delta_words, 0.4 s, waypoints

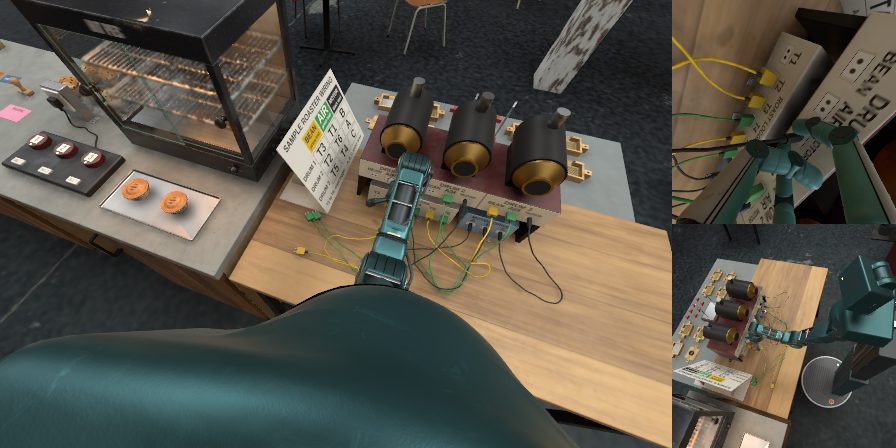R 208 705 515, 23 75 62, 26 -66 71, 30, tips 0 29 106, 18 10 152, -17 10 153. Base. Head 19 60. Camera 852, 0 87 50, 100 0 0

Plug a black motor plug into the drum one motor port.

R down 1 tipaway 0 close 7t500500500i493496500m507496500 B500500500
